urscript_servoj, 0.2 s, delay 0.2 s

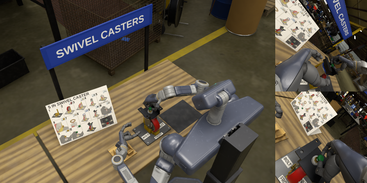R joints 20 72 -71 106 46 -92 53, 472 4 207, 0 0 -100, 94 34 0, 8, tips 17 30 107, 18 62 108, 6 44 65, -10 42 58, -21 41 53. L joints 107 61 -108 108 149 -44 -1, 400 200 234, 2 -100 0, -100 -2 10, 70, tips 15 -4 125, 24 -89 126, 7 -89 125, -10 -40 66, -21 -39 59. Torso joints 571. Base. Camera -310 731 1472, 55 -43 -72, -63 -78 -1
servoj([0.3447, 1.2645, -1.2312, 1.8433, 0.7958, -1.6041, 0.9277]) # right
rq_move(233) # right
set_thumb([0.017, 0.030, 0.107]) # right
set_index([0.018, 0.062, 0.108]) # right
set_middle([0.006, 0.044, 0.065]) # right
set_ring([-0.010, 0.042, 0.058]) # right
set_little([-0.021, 0.041, 0.053]) # right
servoj([1.8653, 1.0729, -1.8833, 1.8849, 2.6021, -0.7745, -0.0221]) # left
rq_move(70) # left
set_thumb([0.015, -0.004, 0.125]) # left
set_index([0.024, -0.089, 0.126]) # left
set_middle([0.007, -0.089, 0.125]) # left
set_ring([-0.010, -0.040, 0.066]) # left
set_little([-0.021, -0.039, 0.059]) # left
set_torso([0.571])
set_base([0.000, 0.000, 0.0000])

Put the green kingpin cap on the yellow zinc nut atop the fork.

servoj([0.3554, 1.2368, -1.2634, 1.8573, 0.7505, -1.5822, 0.9348]) # right
rq_move(242) # right
set_thumb([0.017, 0.031, 0.106]) # right
set_index([0.019, 0.058, 0.106]) # right
set_middle([0.006, 0.044, 0.068]) # right
set_ring([-0.010, 0.042, 0.059]) # right
set_little([-0.022, 0.041, 0.054]) # right
rq_move(69) # left
set_ring([-0.010, -0.041, 0.066]) # left
set_base([0.000, 0.000, 0.0001])
